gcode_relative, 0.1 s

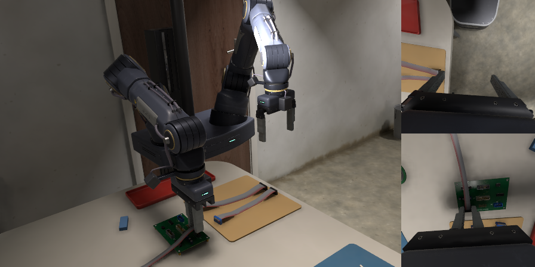R 595 -405 841, -1 1 -100, -100 6 1, 16. L 493 -24 932, 0 0 -100, 0 100 0, 110. Camera 1184 -763 1325, -78 52 -36, 58 81 -9

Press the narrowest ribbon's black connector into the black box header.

T1 G91 G1 X0.0 Y0.0 Z-4.0 A0.1 B0.1 C-0.5 S0.0
